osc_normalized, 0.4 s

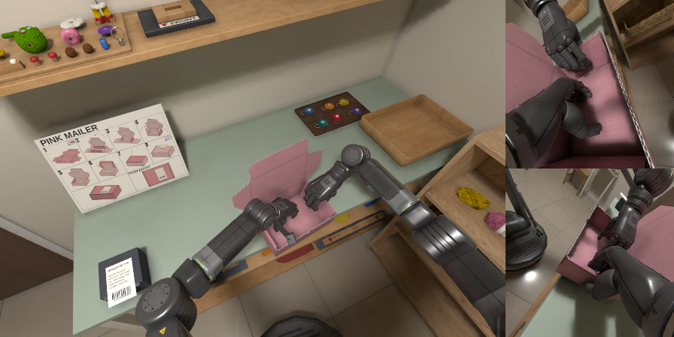R 509 -180 855, -1 3 -100, -22 98 3, 18, tips 15 31 123, 21 64 124, 4 65 124, -13 65 120, -27 63 109. L 492 -44 837, 1 0 -100, -47 88 -1, 60, tips 14 -10 124, 21 -84 125, 5 -85 125, -12 -85 122, -28 -87 109. Base. Camera 169 130 1640, 58 -13 -80, -28 -96 -4

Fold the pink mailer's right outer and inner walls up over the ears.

[0.001, -0.019, 0.003, 0.000, 0.000, 0.000, 0.95, 0.000, 0.033, -0.018, 0.004, -0.029, -0.015, 0.003, -0.025, -0.010, 0.006, -0.015, -0.003, 0.000, -0.007, 0.000, 0.000, 0.002, 0.000, 0.000, 0.000, 0.000, -0.21, 0.000, 0.000, 0.000, 0.000, 0.000, 0.000, -0.007, -0.003, 0.005, 0.000, 0.000, 0.000, 0.000, 0.000, 0.000, 0.000, 0.000, 0.000]
